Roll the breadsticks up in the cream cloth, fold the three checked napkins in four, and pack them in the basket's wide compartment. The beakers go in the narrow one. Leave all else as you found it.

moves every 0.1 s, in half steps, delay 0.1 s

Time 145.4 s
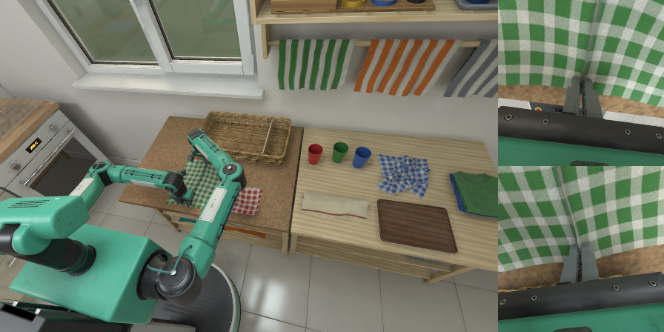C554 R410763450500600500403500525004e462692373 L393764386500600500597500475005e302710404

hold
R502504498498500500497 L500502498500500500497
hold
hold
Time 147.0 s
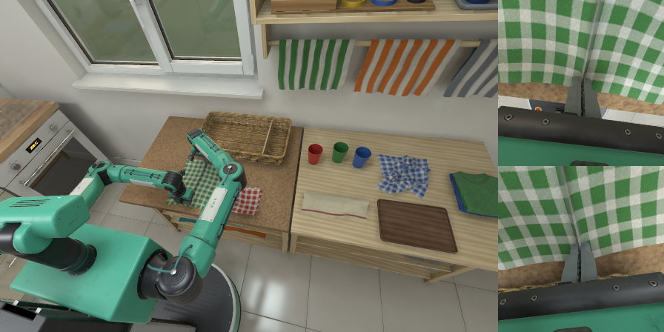C554 R410761449500600499403500525002e462691373 L392761385500600500597500475002e302709404

R495464497 L495466495
R493460495 L493462495
R491458496e497478503 L491458496
R489458498e491472506 L489458496
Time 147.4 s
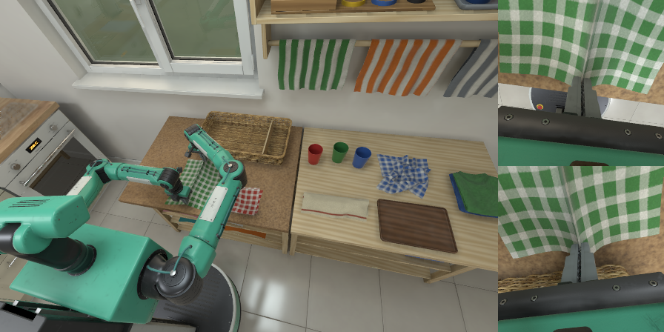C554 R409753449500600500403500525002e463687374 L391753385500600500597500475002e301706405

R485458497e487480507 L485460497
R483458497e485484507 L483458497
R481458498 L483460497
R482458500 L481460498e484476503
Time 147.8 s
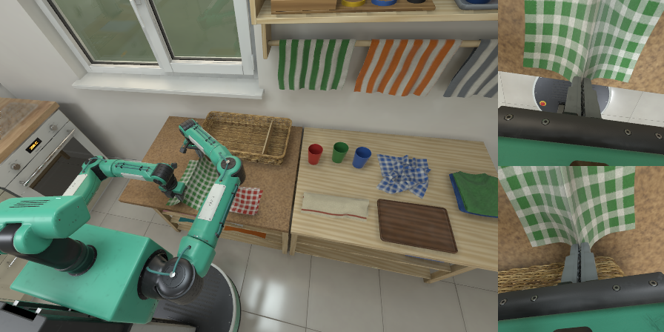C554 R405744449500600500403500525002e461682375 L387744385500600500597500475002e299701406

R484460499 L482460500e484474503
R482460500 L482462500
R482460500 L481462498
R482460500 L482460500e482462504
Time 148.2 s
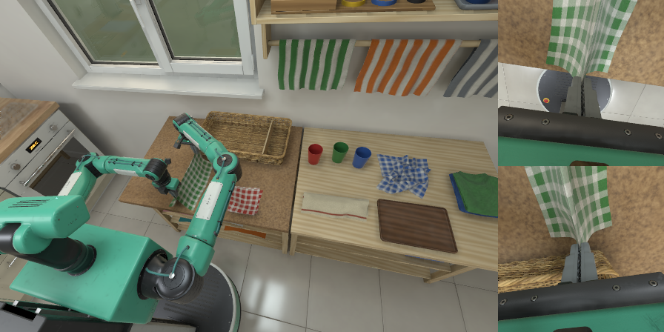C554 R401735449500600500403500525002e458677375 L383736385500600500597500475002e295696407

R480462500 L482462500e477448505
R480464502 L482464500e480456502
R482468502 L482468500
R486474501 L484474501
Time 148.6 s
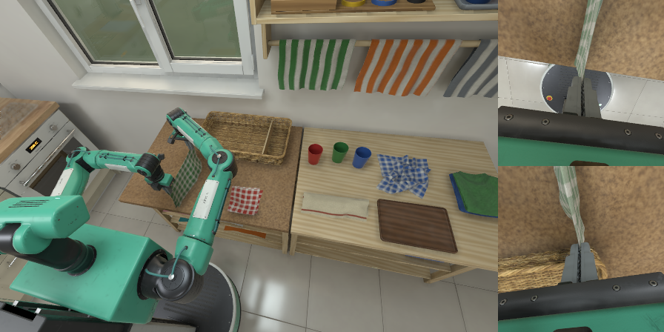C554 R397728450500600499403500525002e454674377 L379728385500600500597500475002e291687408

R488480503 L488480503
R492486502 L492488500
R496490499 L494492499
hold
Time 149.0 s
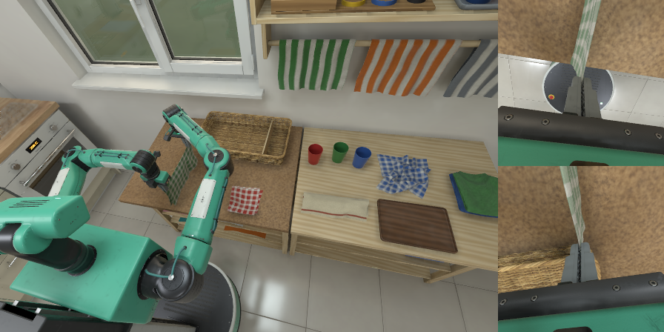C554 R395724450500600499403500525002e452672377 L377725386500600500597500475002e288685407

hold
hold
hold
hold
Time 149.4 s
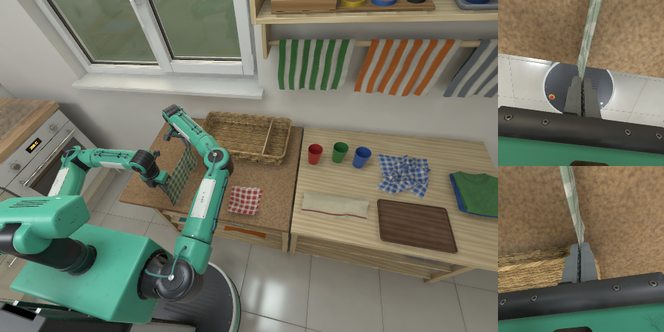C554 R395724450500600499403500525002e452672377 L377725386500600500597500475002e288685407

hold
hold
hold
hold
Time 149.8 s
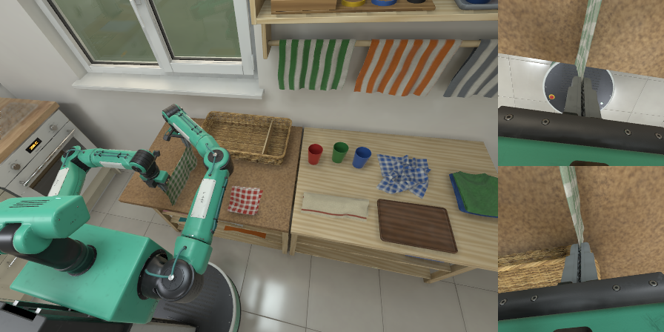C554 R395724450500600499403500525002e452672377 L377725386500600500597500475002e288685407

R503500497 L503500495
R507502496500500502500 L507502494
R513504495 L513504495500500502500
R519506494503500503500 L519506494501500504500
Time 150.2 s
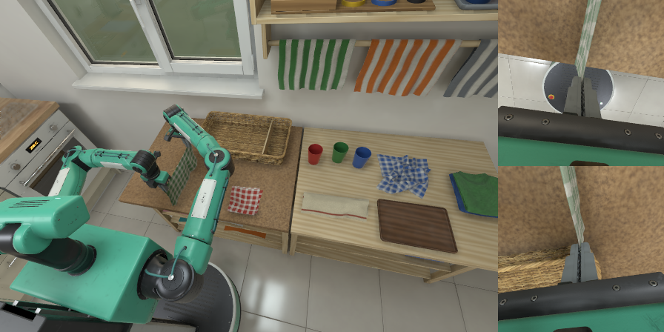C554 R396725450499600499403499525002e454673377 L378726386500600500597500475002e290685408

R525510493503500503500 L525510491501500504500
R531514491501500506500 L530514489501500506500
R534518489502500508500e537514490 L534520489502500508500e548488506
R536524488502500508500e542516487 L536526488502500508500e548474506
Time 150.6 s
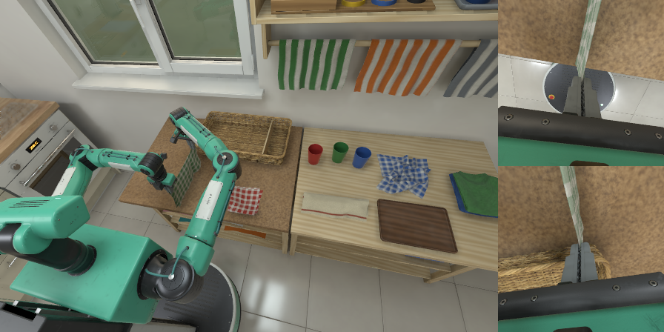C554 R402729449495600501403495525002e462675374 L384729384495600501597505475002e299684409

R537530490502500510500e542522487 L534530489502500508500e548484504
R535532491503500512500e544530484 L534532489502500510500e555506500
R535532491504500509500e539530481 L535532491502500510500e555512500
R535532491504500509500 L534532489504500509500e555510498
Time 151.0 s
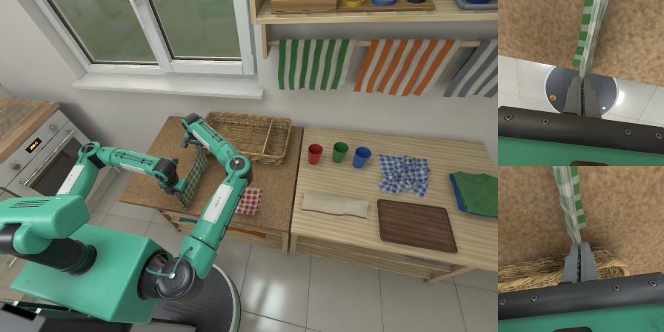C554 R410736447488599503404487525002e472680370 L392736383487599502596513475002e311683409

R534532489502500510500e539530479 L534534487504500509500e558516494
R536532488502500510500e536528478 L534532489502500510500
R535530491504500509500e536524476 L534530489502500510500
R534536489502500510500e530530479 L534534489502500510500
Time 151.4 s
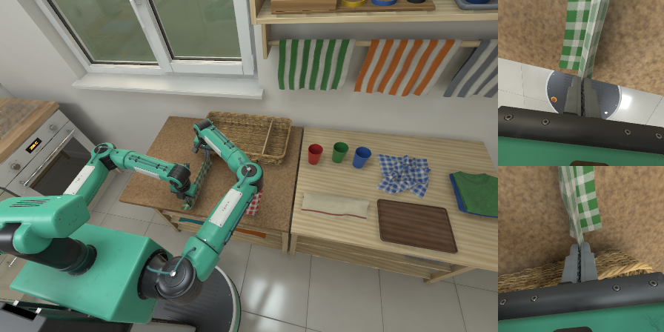C554 R418744445480598505405480524002e482687365 L400744380480598505595521476002e324686408

R535530491502502510500e530528477 L535532491502500510500
R535530491504500509500e530528477 L534532489502500510500e556496486
R535532491504500509500e528528476 L534532489504500507500e557482488
R535530491502500510500e526526476 L534530489504500507500e557492482
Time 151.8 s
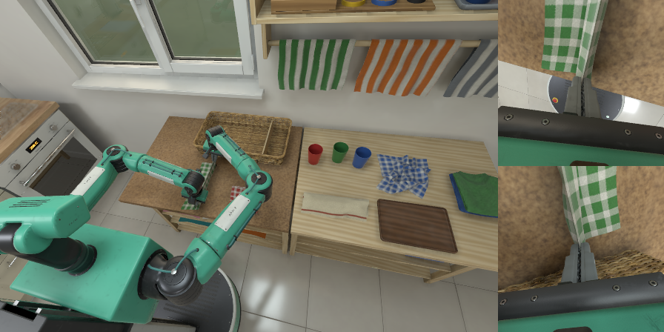C554 R426751443473596507407472524002e489692359 L408752378472596507593529476002e337686405

R534530489502500510500 L532530489502500508500
R535528491502500510500 L530528489502500508500
R531526491501500506500 L531524491501500506500
R525520493503500503500 L527520492501500504500
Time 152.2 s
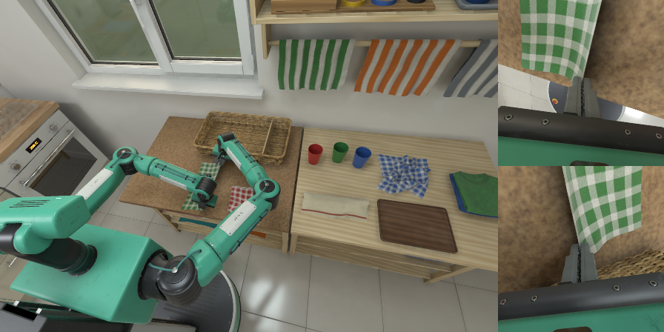C554 R434758441466594507409465524002e494697354 L416758377466594508591535477002e348688401

R519514494 L519516492500500502500
R517510494500500502500 L515512493
R509506496 L511506496500500500500
R505504497 L505502497
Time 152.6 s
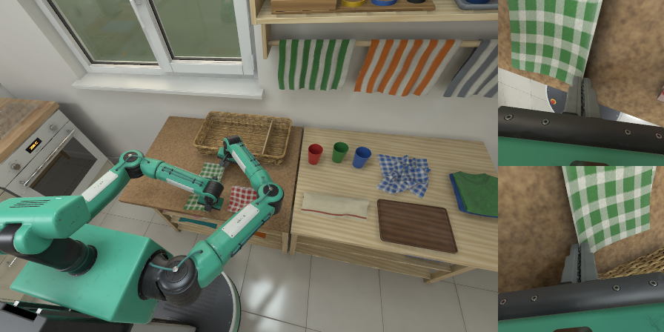C554 R438761440465593508410464523002e496699351 L420761376465593508590536477002e353690398

L502500498
hold
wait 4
R496496501 L496498499
hold
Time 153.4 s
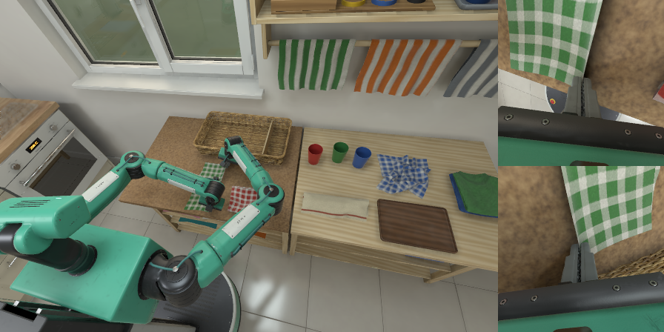C554 R438761440465593508410464523002e496699351 L421762376465593508590536477002e353691398

hold
hold
R500498498500500500512 L497498497500500502512
hold
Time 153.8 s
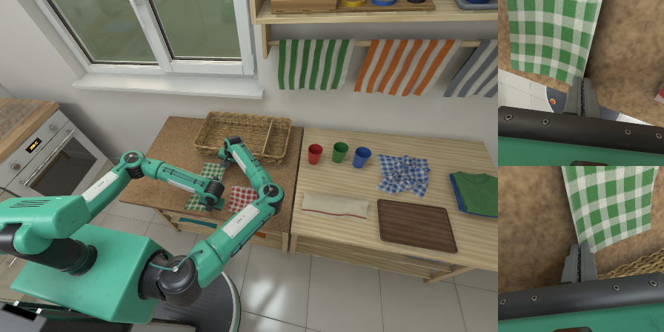C554 R438761440465593508410464523004e496699351 L420762376465593508590536477005e353691398

hold
hold
R503494497501502496500 L504494499499500494500
R515484495497500488500 L515486495497500488500
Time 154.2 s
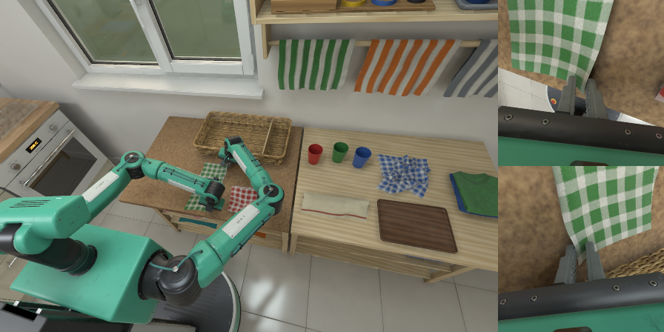C554 R439761440466594508410465524014e497699351 L421761375466594508591535477014e353691398

R521476493497500484500 L521478493497500484500
R517470494496500482500 L519472494496500482500
R515468493496500482500e495466513 L515468495496500482500
R511466496496500482500 L511466496496502482500
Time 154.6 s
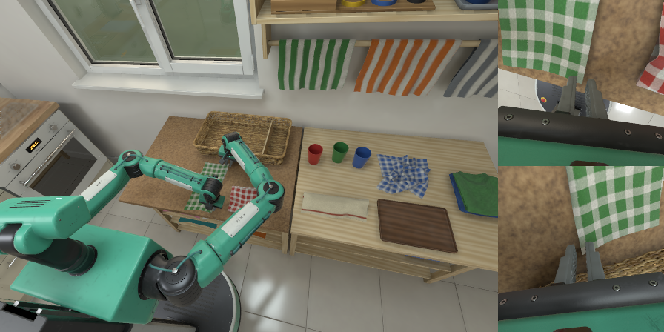C554 R443755439478597506406477525014e497693353 L425756374478597505594523476014e350689400

R513466495494500483500 L511466496496500482500e480486510
R513466493494500483500 L513468495494500483500
R509472494497502486500 L509474496495502487500
R501486496499506494500 L498488498499506494500
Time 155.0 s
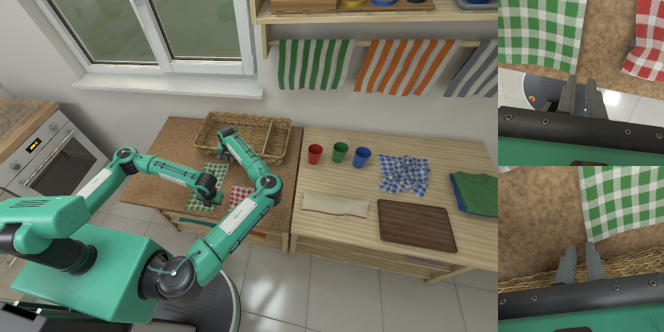C554 R446749438490599503404489526014e496686354 L428749374490599502596511474014e346687402

R496496493498514498503 L490496502500514498503
R495498487498522498500 L483498508498522498500
R492496483498526498500 L474496512496528499500
R490494480496530499500 L466496515498530498500
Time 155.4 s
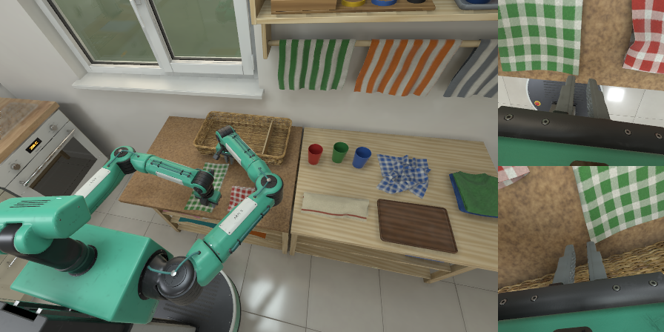C554 R446748435491600502409491540017e497686354 L425749375491600502591509459017e342687403

R489496476496532499506 L463496518498532498506
R488496474498534498500 L459496521498534498500
R486498472498532498503e509496492 L458496525498532498503
R484498471496532499500e503496497 L457498528498532500500
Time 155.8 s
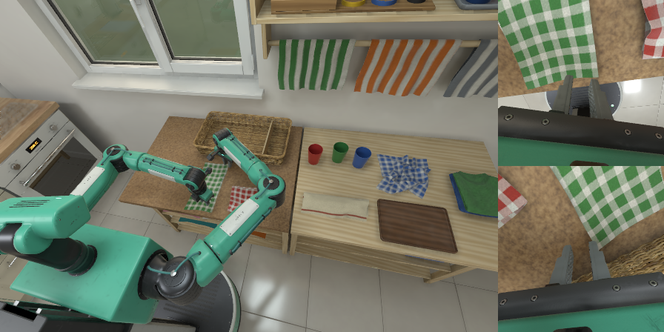C554 R443748430493600502422493562026e499686352 L416748380493600502578506438026e332686407

R484500473496532499503e502502498 L459498529498532500503
R484500473498532498500e505498495 L460498531498532498500
R484502473498532498504 L462500531498532498504
R484502475498532498500 L462500533498532498500
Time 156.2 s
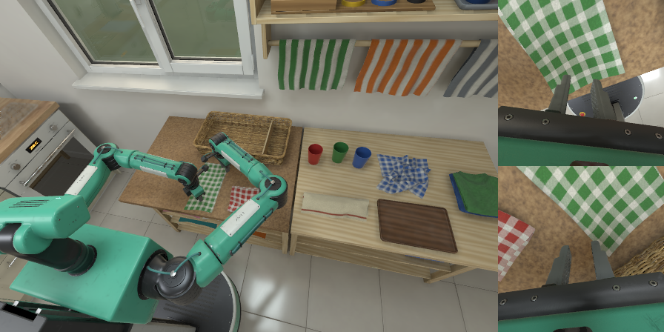C554 R440749424494600501440495580033e500685350 L408749387494600502560505420033e321686409

R484502475498534498503 L464500534498534498503
R482504473498534498500 L464504534498534498500e456496503
R482504473498532498504 L467504536498532498504e462494502
R482504475498532498500 L469502537500532498500
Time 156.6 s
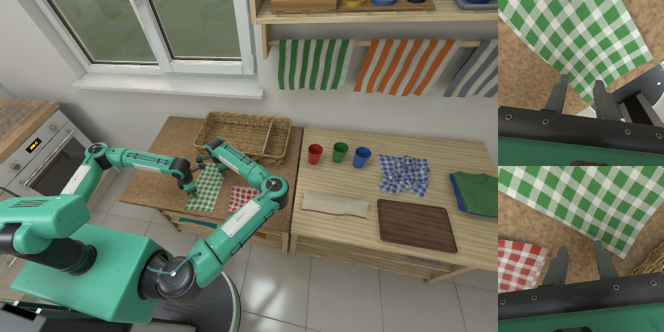C554 R437750419496600501462497593040e501685349 L400749395496600501538502407040e311684409

R482506475498532498503 L472504539500532498503
R482506475498532498500 L474506540500532498500
R482506475498532498504 L476508542500532498504
R481506478500532498500 L483508543500532500500
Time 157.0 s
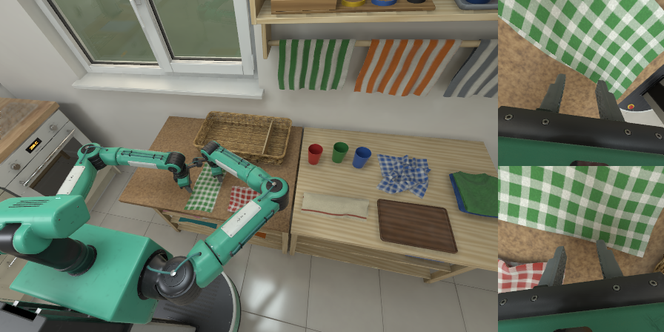C554 R433751414497600501487499599047e501687349 L395751405498600500514501401047e304685409

R481508478500532498503 L489508543500532500503
R483508479498532498500 L494508540500534498500
R486506483498532498500 L499506535500532498500
R489504486500530498500e495500505 L504506528500528498500
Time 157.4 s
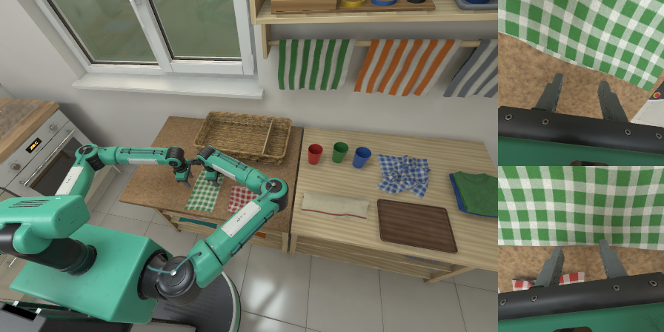C554 R430753409499600500512500599050e501688349 L393753414499600500488500401050e302686409

R492502490500524500500 L508504517500524498500
R494500493500516500500 L506502509502516498500
R497500495500508500500 L503500503502508500500
L500498500500504500500
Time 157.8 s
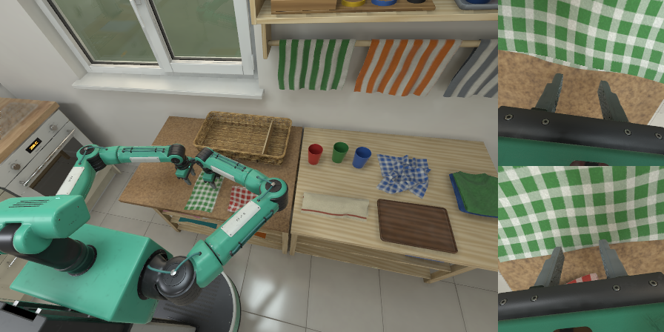C554 R429754408500600500525500597050e501688350 L395754417500600500475500403050e303686409

hold
hold
hold
R500500498 L502504498
R500502498 L503510495
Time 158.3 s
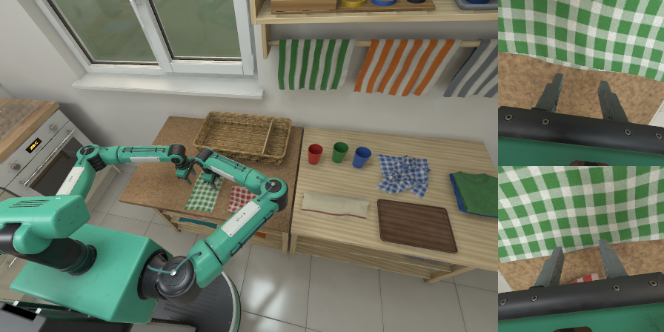C554 R429754408499600500525500597050e501688350 L395754417500600500475500403050e303687409

R500506498 L507514494
R502508498 L509518494e516504501
R502510500 L511522494e512508499
R502512500500502498500 L511520494
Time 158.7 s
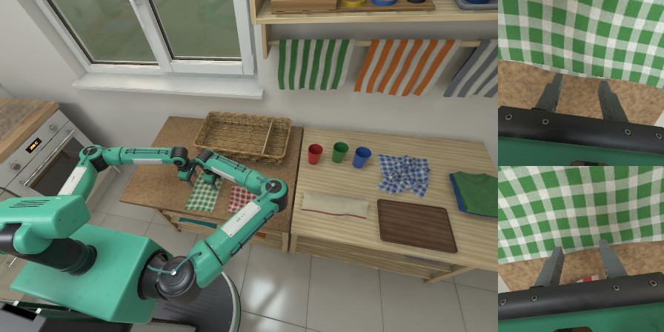C554 R429756408499600500525500597050e501690349 L397759416500600500475500403050e306688409

R502512498 L511522494
R502512498 L509520494
R504512499 L507516494
R504510499 L505510495
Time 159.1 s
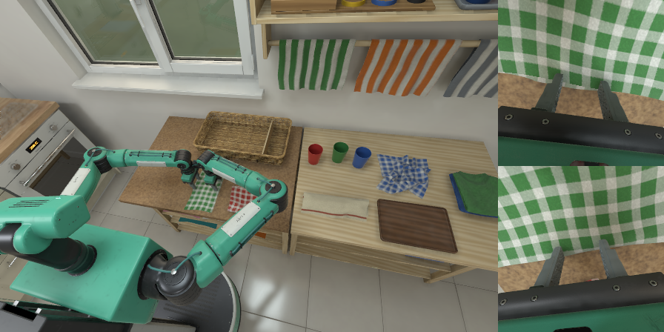C554 R430760408500600500526500597050e501691349 L399763415500600500475500403050e308691409

R502510498 L507504494
R502512498 L509500494
R502512500 L511500496
R502510500 L511502496
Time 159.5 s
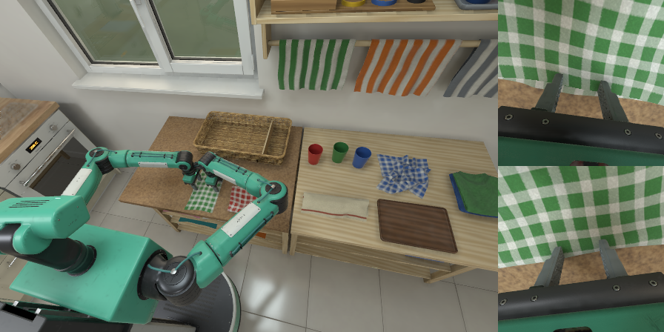C554 R431762408500600500526500597050e501692349 L401764414500600500475500403050e310692409

R502506500 L509500496
L509500494
L505494497
L500488498
